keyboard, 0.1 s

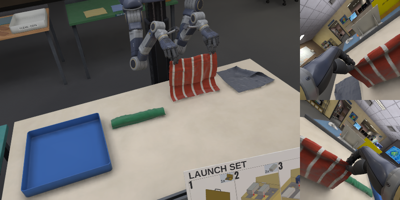R 71 685 1230, 15 90 -41, 30 -43 -85, 0, tips 15 37 125, 24 51 125, 7 52 126, -10 43 56, -22 42 51. L 284 684 1306, 15 90 -41, -31 44 85, 0, tips 14 -39 125, 24 -49 125, 6 -51 125, -10 -43 56, -22 -42 51. Base. Camera 916, -6 60 79, 100 10 0

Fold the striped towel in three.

R> a6 f17 w15 i2 j1 L> a5 f17 w15 i2 j1
